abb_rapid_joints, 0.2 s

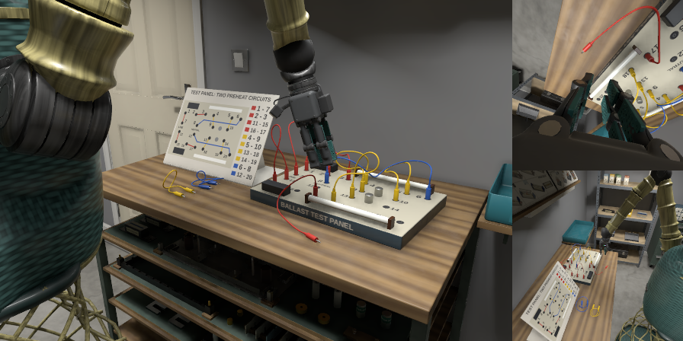R joints 159 14 1 131 -60 -34 116, 572 -333 186, 12 -28 -95, 93 37 1, 26. Torso joints 638. Base. Camera -119 -817 441, 67 67 -33, 70 -71 -2
MoveAbsJ [159.0,13.7,1.2,131.1,-59.8,-33.9,116.3], vmax, fine, tool0;
g_MoveTo 26.3;
Set_torso [638.1];
Set_base [0.0,0.0,0.0];

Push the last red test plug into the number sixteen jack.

MoveAbsJ [155.8,4.2,-2.1,133.1,-58.6,-30.9,131.5], vmax, fine, tool0;
Set_base [-0.1,0.0,0.0];
